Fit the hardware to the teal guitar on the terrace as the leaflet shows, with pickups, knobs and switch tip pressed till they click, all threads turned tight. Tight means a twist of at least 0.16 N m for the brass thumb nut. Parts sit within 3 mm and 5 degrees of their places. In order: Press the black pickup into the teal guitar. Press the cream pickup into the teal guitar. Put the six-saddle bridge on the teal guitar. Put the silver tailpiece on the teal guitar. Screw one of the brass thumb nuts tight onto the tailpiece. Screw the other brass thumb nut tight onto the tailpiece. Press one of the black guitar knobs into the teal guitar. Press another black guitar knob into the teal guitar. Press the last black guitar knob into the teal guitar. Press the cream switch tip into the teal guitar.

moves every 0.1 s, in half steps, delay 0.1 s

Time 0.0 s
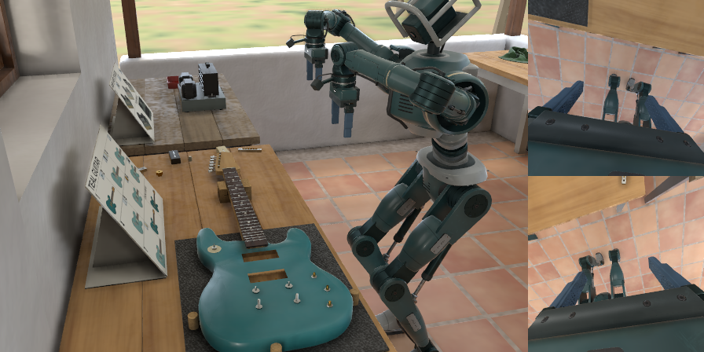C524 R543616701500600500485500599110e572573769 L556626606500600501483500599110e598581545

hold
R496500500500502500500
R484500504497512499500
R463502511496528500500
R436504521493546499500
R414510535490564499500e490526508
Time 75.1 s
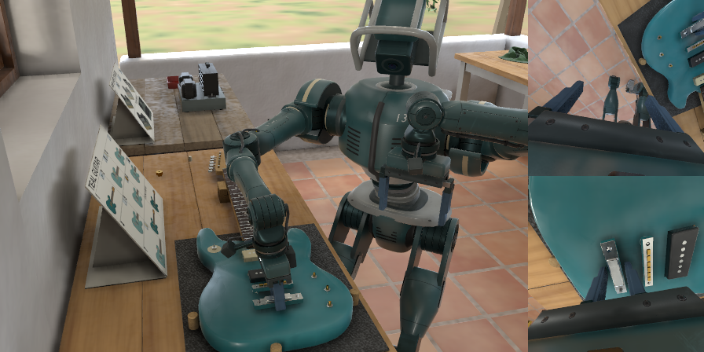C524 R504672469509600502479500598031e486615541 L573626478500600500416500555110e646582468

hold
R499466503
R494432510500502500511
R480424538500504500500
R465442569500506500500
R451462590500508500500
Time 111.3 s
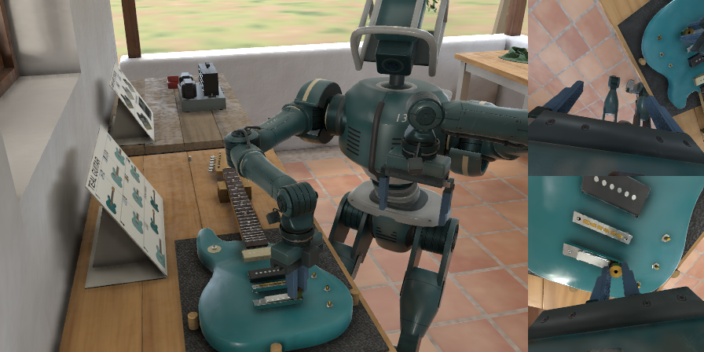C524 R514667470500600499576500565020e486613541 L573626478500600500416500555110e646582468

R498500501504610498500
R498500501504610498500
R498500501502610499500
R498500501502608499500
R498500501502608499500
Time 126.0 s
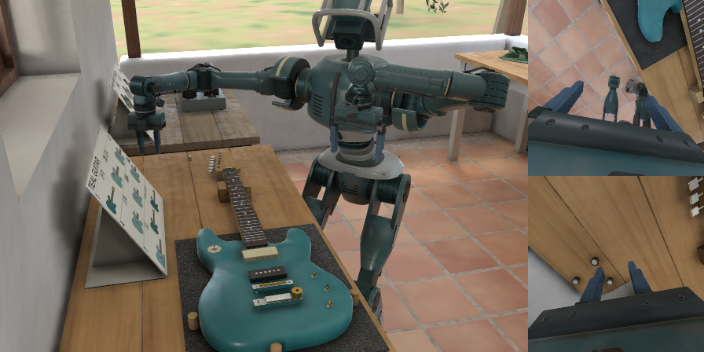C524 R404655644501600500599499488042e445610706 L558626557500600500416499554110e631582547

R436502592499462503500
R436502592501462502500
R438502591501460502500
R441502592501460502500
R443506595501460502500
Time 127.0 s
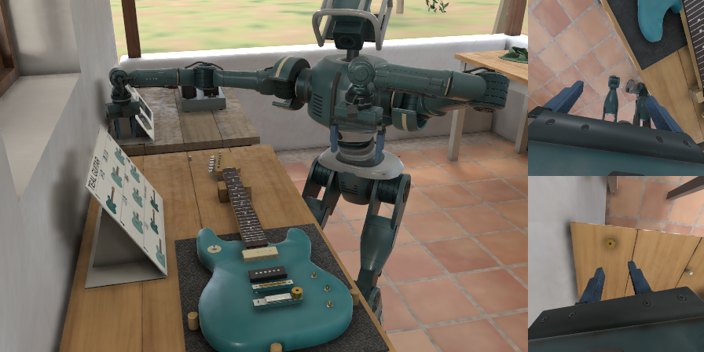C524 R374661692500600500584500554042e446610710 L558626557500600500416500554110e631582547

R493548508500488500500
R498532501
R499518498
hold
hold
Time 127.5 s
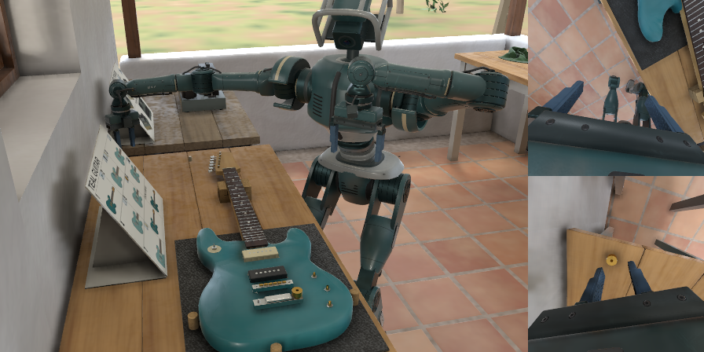C524 R371671695500600500578500563042e445613707 L558626557500600500416500554110e631582547

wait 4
R500502500
R500504500
R494520497
R487538493
R488544495
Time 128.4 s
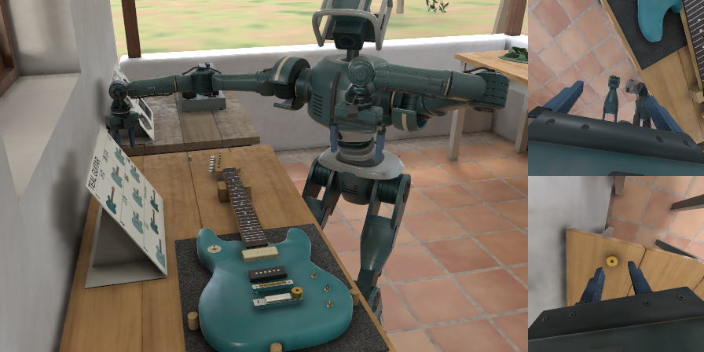C524 R371674695501600500578500563042e444615703 L558626557500600500416500554110e631582547

R495536498
R498528501
R500520500
R500512500
hold
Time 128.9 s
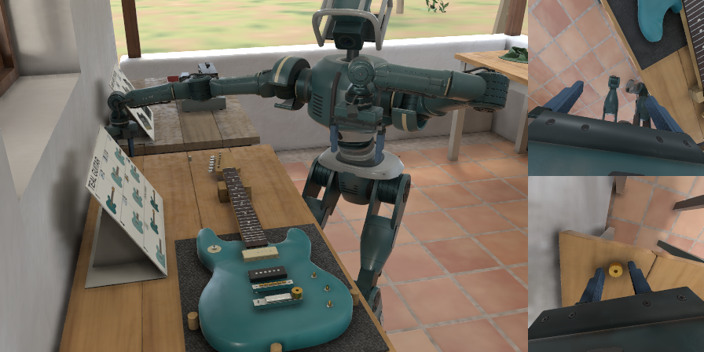C524 R369682694501600500578500563042e443617700 L558626557500600500416500554110e631582547

hold
R500500500500500500460
R500500500500500500460
R500500500500500500461
hold
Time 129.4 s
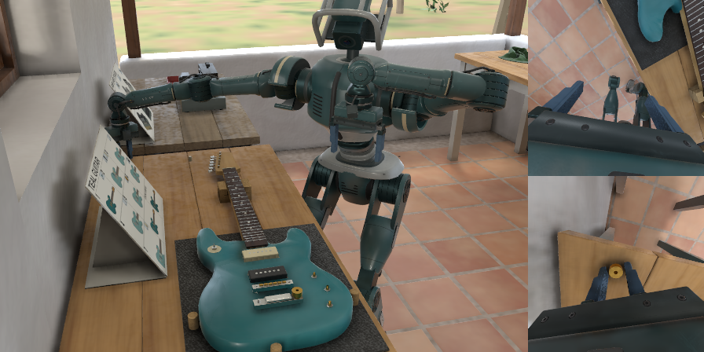C524 R369682694500600500578500563025e443618700 L558626557500600500416500554110e631582547

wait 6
R501500497
hold
hold
hold
R500464500500498500500
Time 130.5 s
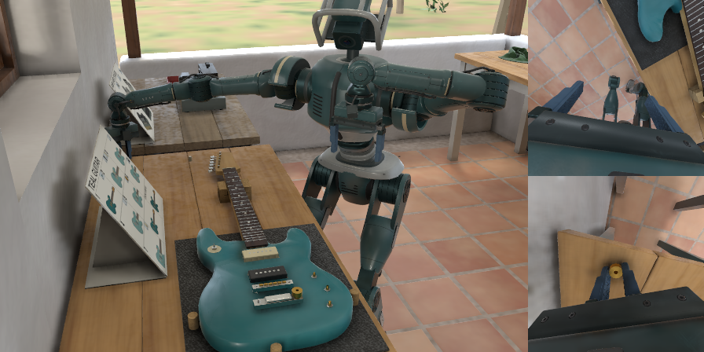C524 R370682694500600500578500563021e444618700 L558626557500600500416500554110e631582547

R504426498500496500500
R511402487501484502500
R521402468500472500500
R536416444500464500500
R548436426500462500500
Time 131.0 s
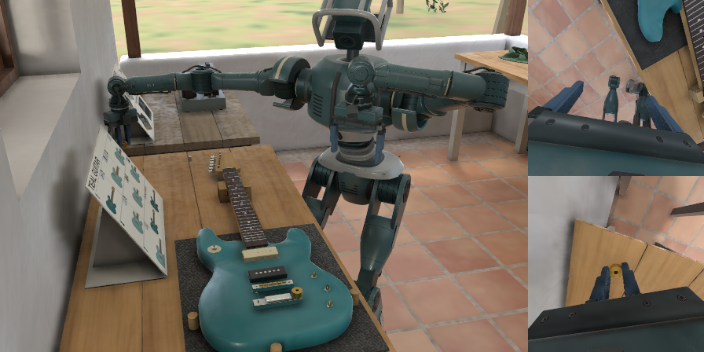C524 R372665691500600500571500571021e445611707 L558626557500600500416500554110e631582547

R558460414500464500500
R562478405499464498500
R563492402499464498500
R564496401499464498500
R564498401499464498500
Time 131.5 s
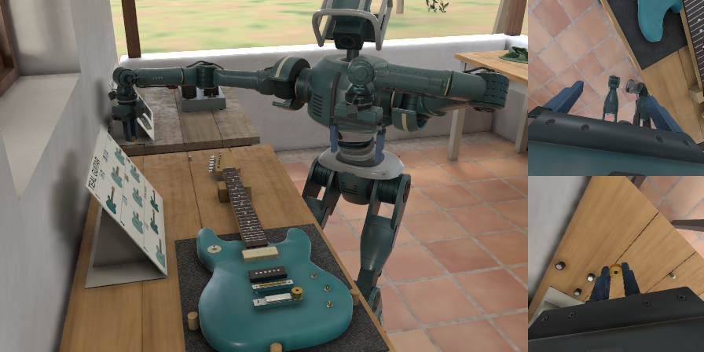C524 R386655668499600500544500590021e447610711 L558626557500600500416500554110e631582547

R563500402499462498500
R563500402499462498500
R563498402499464498500
R563498402500464500500e485502451
R561498403500464500500
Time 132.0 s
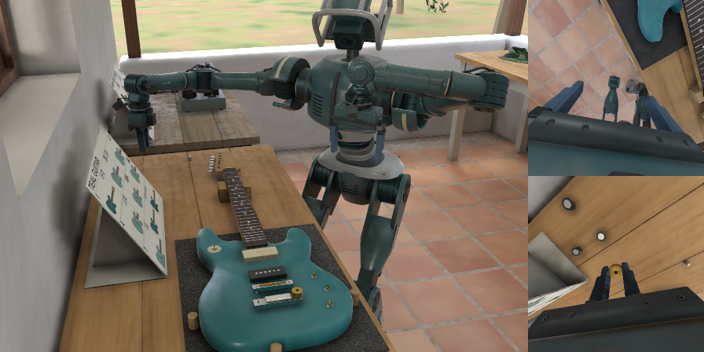C524 R402654643500600500512500599021e444612704 L558626557500600500416500554110e631582547

R561498403500464500500
R561498403499464498500
R561498403499464498500
R564498404500464500500
R564498404500464500500
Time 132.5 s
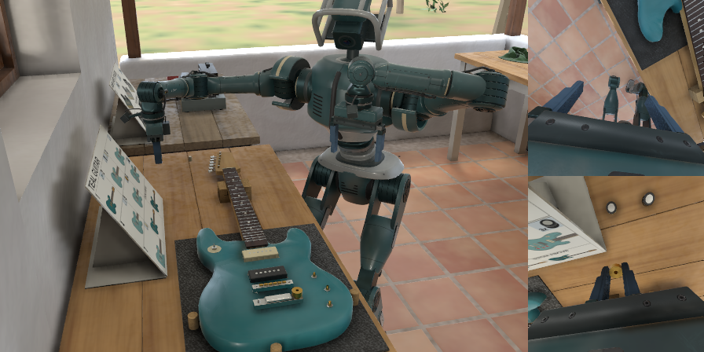C524 R418654617501600500479500598021e441613687 L558626557500600500416500554110e631582547

R561498403500464500500
R561498403500464500500
R561498403498464501500
R561498403498464501500
R561498403500464500500
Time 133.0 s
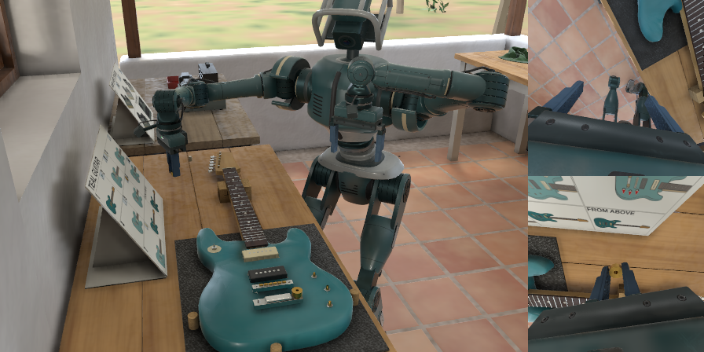C524 R434653591501600501448500586021e443614664 L558626557500600500416500554110e631582547

R563498402500464500500
R562498405497464499500
R556498415497468499500
R546498429500474500500
R527498458500484500500
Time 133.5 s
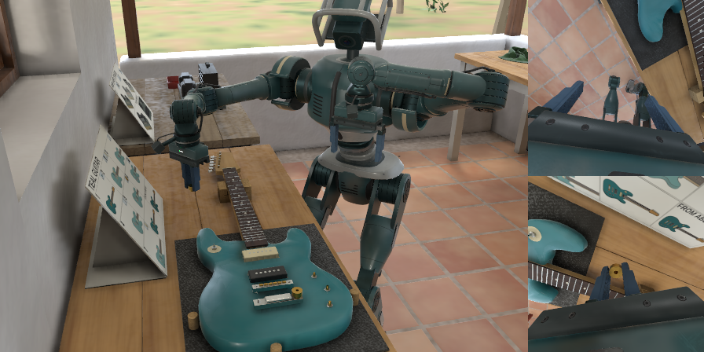C524 R450653567501600501424500565021e452612640 L558626557500600500416500554110e631581547

hold
hold
R500500500
B501501500
B506506500
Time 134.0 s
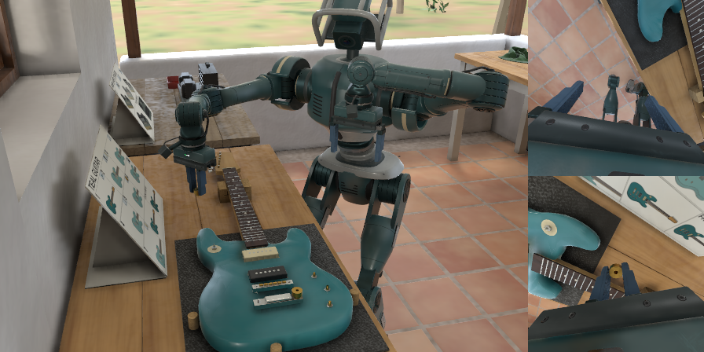C524 R453653561501600501420500559021e456611635 L558626557500600500416500554110e631582547

B514513500
B522521500
B526525500
B524523500
B517516501
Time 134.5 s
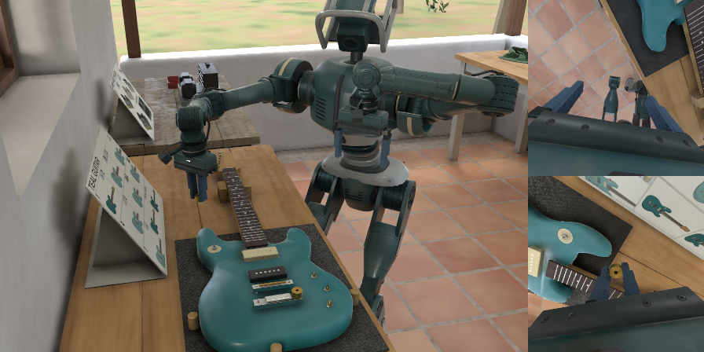C524 R456653548501600501420500559021e459611620 L561626544500600501416500554110e634582533

B508507501
B506505505
B513510513
B524519523
B534526531
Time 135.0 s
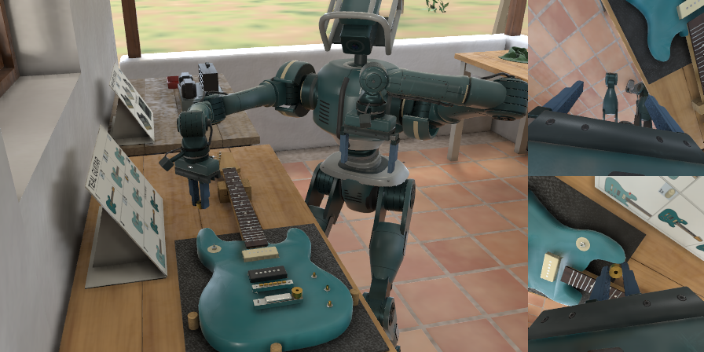C524 R459652538501600500418501557021e460611607 L564625536500600500415500552110e639581526

R501502497 B541532537
B545535541
B546536542
B544535541
B540532538
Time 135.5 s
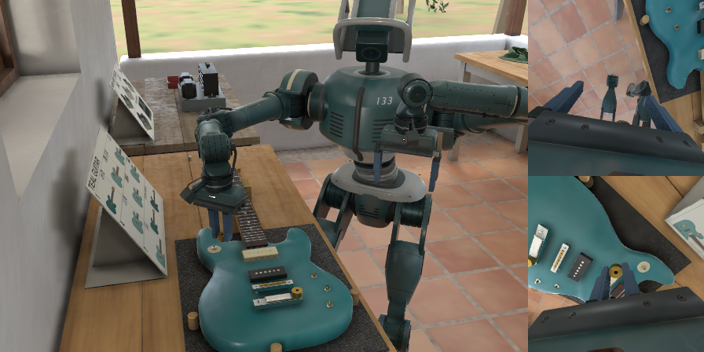C524 R478653494501600501411500545021e470611562 L583626507500600500408499540110e658582508

B534527532
R499498503498500501500 B527521525
B517513516
B507506507
hold
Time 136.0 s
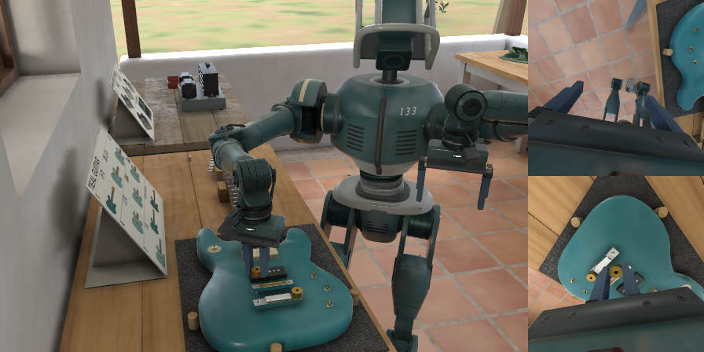C524 R495653467500600501407500537021e478611539 L598626489499600501405499531110e671582499

hold
hold
R501502497
hold
hold
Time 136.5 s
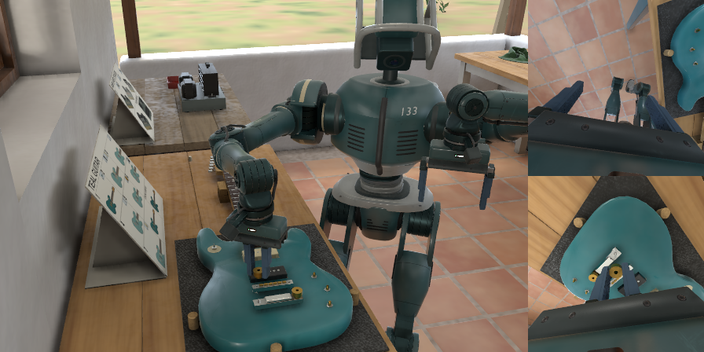C524 R494653468500600501407500537021e478611539 L597626490500600500405500531110e670582499

hold
R499516498500494500500
R500532496500490500500
R499538498500492500500
R499530498500496500500
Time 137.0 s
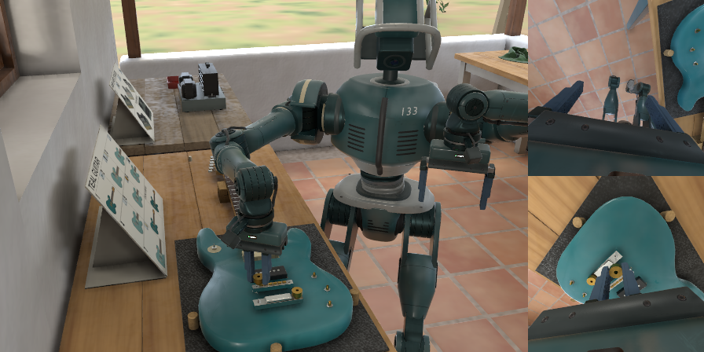C524 R494657467500600501405500533021e478612539 L597626490500600500405500531110e670582499

R500524500
R500520500
R500512500
R500504500
R500502500
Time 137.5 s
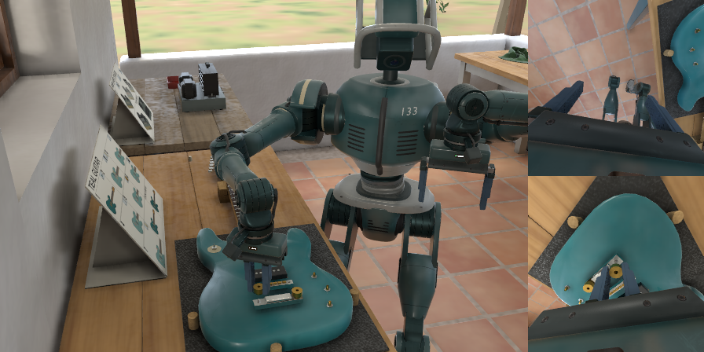C524 R494662467500600501405500532021e478615539 L597626490500600500405500531110e670582499

hold
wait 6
R499498503
hold
R500500500
hold
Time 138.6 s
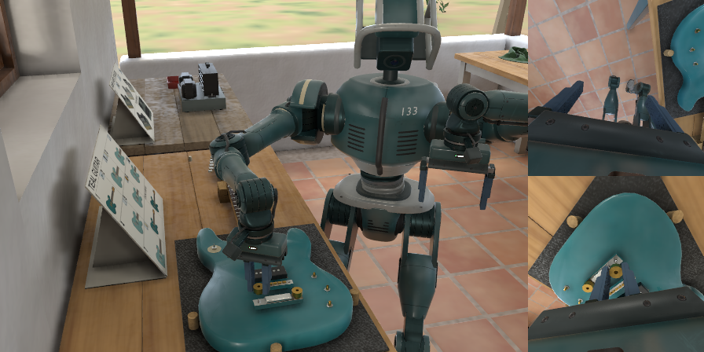C524 R494662467500600501405500532021e478615540 L597626490500600500405500531110e670582499

hold
R499508498
R498516496
R499518498
R500514500
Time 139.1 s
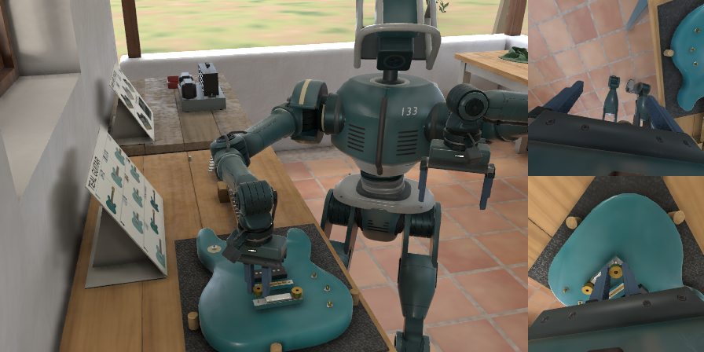C524 R494664467500600501405500532021e478616539 L597626490500600500405500531110e670582499

R500512500
R500510500
R502506499
hold
hold
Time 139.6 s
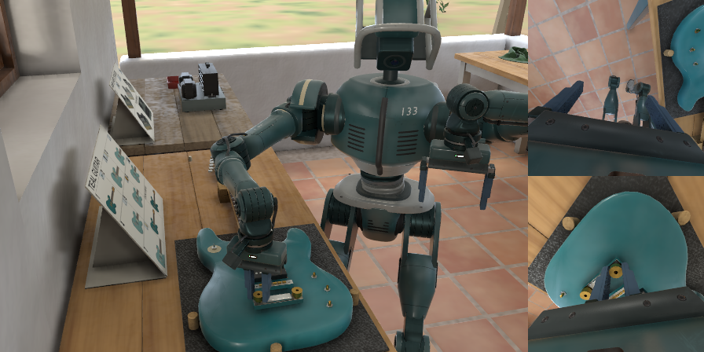C524 R494667467500600501405500532021e479617539 L597626490500600500405500531110e670582499

R500502500500542500500
R500502500502586499500
R500502500502606499500
R500502500503606501500
R500502500503606501500
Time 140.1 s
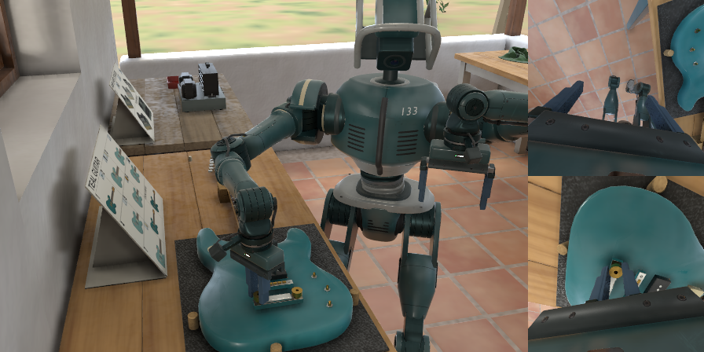C524 R494667467501600501446500584021e479618539 L597626490500600500405500531110e670582499

R499502498503608501500
R499502498503608501500
R499502498503608501500
R499502498503608501500
R497502499503606501500
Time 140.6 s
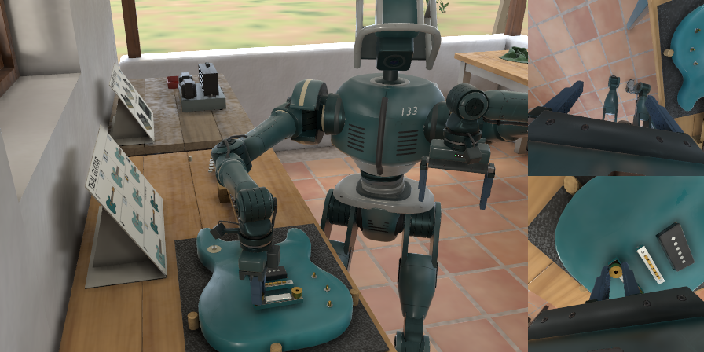C524 R494667467500600501530499596021e479619539 L597626490500600500405500531110e670582499

R497502499503606501500e504514500
R497502499503608501500
R497500499503608501500
R497500499500608500500
R497500499500608500500
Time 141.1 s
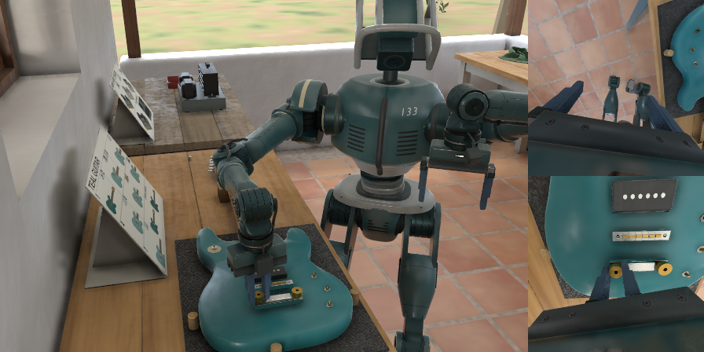C524 R494667467500600501595499531021e480621539 L597626490500600500405500531110e670582499

R497500499503608501500
R497502499503608501500
R498502501501606502500
R498500501501606502500
R498500501503608501500
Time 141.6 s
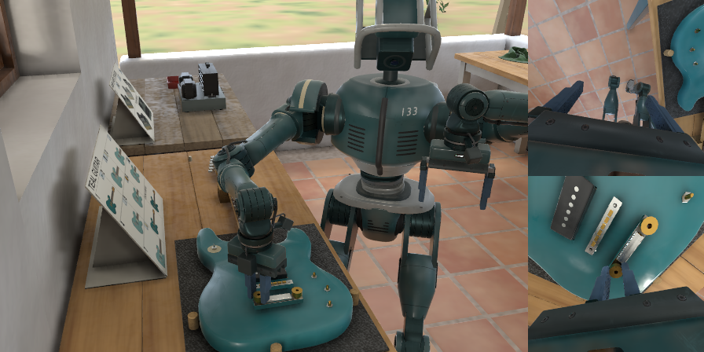C524 R494667467500600501573500432021e480623539 L597626490500600500405500531110e670582499

R498500501503608501500
R498502501503608501500
R498502501503606501500e508514498
R498502501503606501500
R500502500503608501500
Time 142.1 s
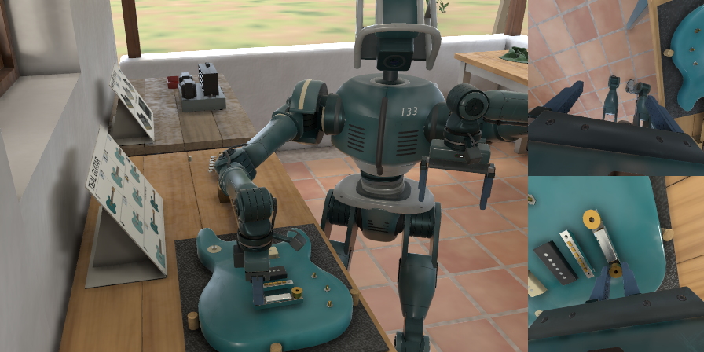C524 R494667467500600501495501400021e481625539 L597626490500600500405500531110e670582499

R500502500503608501500
R500502500502608499500
R500502500502600499500
R500502500502564499500
hold
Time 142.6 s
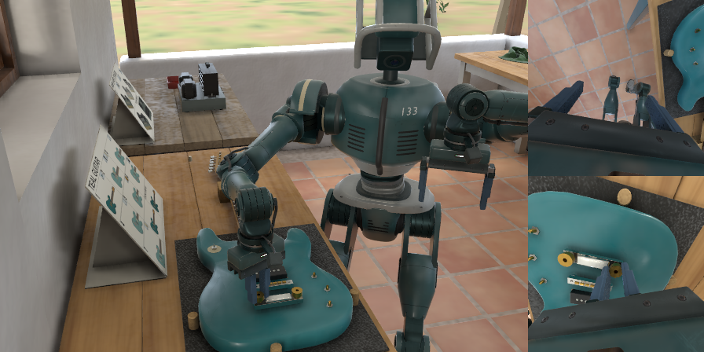C524 R494667467500600501417500444020e482628539 L597626490500600500405500531110e670582499

hold
hold
R499502498500500500510
hold
hold
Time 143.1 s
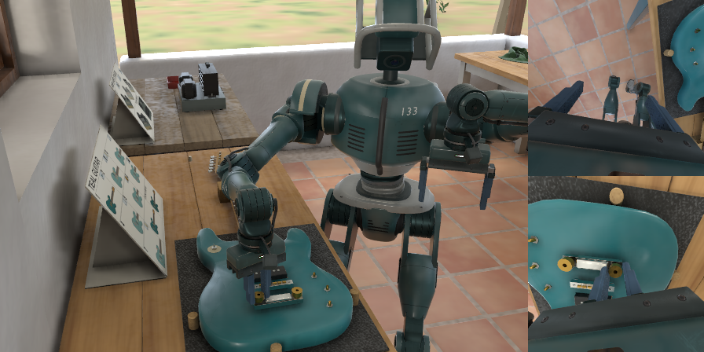C524 R494667467500600501415500447029e483628539 L597626490500600500405500531110e670582499

hold
R503498501500476500500
R500498500499436498500
R500498500499404498500
R500500500500392500500
